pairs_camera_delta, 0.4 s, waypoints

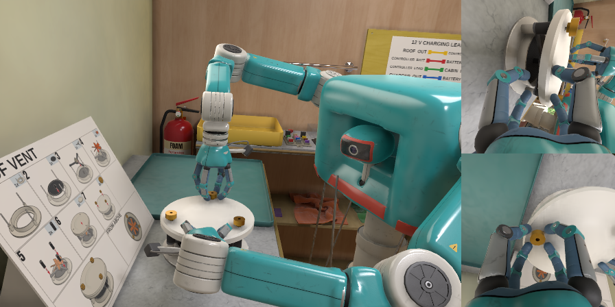R -46 97 875, -7 96 28, -41 23 -88, 33, tips 0 -23 124, 23 0 123, 0 23 123, -23 0 123. L -50 185 709, -4 15 99, -66 -75 8, 48, tips 0 36 123, 26 0 121, 0 -25 121, -39 0 123. Base. Camera 454, 6 -96 -29

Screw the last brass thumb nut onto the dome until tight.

R: position x=-2 y=+1 z=+0 rotation rx=+0.0 ry=+0.2 rz=+0.0 grip=-1 thumb thumb_x=+0 thumb_y=+0 thumb_z=+0 index index_x=+1 index_y=+0 index_z=+0 middle middle_x=+0 middle_y=+1 middle_z=+0 ring ring_x=+0 ring_y=+0 ring_z=+0 | L: position x=+0 y=+9 z=+2 rotation rx=-1.1 ry=+0.0 rz=-0.6 grip=-10 thumb thumb_x=+0 thumb_y=-5 thumb_z=+0 index index_x=+1 index_y=+0 index_z=+0 middle middle_x=+0 middle_y=-2 middle_z=+0 ring ring_x=+7 ring_y=+1 ring_z=-1 | base forward=+0 left=+0 turn_left=+0.0
